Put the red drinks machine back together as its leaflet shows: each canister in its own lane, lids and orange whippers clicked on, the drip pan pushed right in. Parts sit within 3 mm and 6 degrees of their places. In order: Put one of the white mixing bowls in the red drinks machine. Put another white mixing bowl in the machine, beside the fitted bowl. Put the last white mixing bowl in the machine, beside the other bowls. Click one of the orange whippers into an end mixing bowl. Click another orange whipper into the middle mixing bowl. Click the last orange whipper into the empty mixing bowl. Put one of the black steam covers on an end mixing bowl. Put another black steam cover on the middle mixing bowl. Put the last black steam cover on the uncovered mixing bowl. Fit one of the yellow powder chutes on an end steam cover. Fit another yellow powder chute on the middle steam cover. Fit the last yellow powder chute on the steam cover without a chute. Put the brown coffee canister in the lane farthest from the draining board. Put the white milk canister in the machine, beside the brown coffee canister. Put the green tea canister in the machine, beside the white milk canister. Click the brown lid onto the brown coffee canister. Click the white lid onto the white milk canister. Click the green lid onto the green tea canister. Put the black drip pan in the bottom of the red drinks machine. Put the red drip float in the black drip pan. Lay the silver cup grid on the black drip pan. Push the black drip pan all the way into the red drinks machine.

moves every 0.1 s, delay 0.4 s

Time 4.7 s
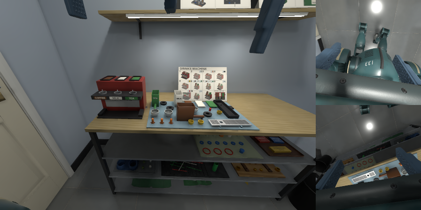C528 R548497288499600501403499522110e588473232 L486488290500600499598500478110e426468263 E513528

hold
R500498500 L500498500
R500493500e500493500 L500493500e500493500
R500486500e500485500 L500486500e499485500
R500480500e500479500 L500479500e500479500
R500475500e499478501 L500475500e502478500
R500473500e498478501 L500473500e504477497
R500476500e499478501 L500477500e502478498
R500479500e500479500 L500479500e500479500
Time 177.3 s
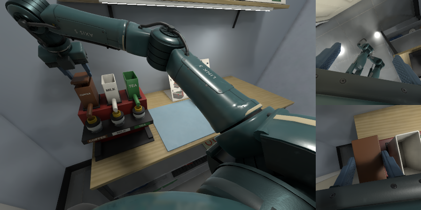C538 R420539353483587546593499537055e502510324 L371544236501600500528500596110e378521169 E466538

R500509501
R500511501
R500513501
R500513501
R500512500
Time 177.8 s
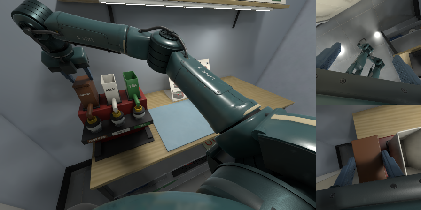C538 R420543352483587546593499537055e503512325 L371544236501600500528500596110e378521169 E466538

R500505501
R500497501
R500496501
R500496500
hold
hold
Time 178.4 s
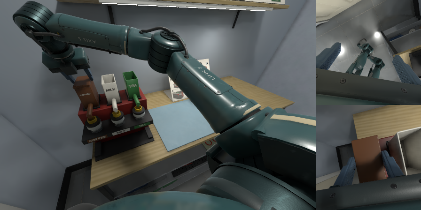C538 R420543353483587546593499537055e503512325 L371544236501600500528500596110e378521169 E466538

hold
R501502500
R501504500500500500511
R500504500
hold
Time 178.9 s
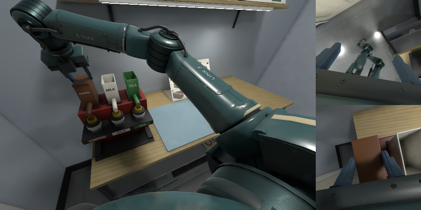C538 R420542352483588545593498537055e502512325 L371544236501600500528500596110e378521169 E466538

hold
R501498500
R501483501
R505470504
R519475514
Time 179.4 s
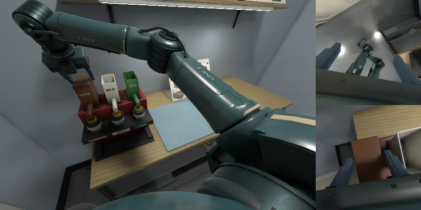C538 R420543352483588545593498537066e503512325 L371544236501600500528500596110e378521169 E466538

R535490526501500501503
R543499534
R544501535501500500500
R543500534501500500500
R544500534502500500500
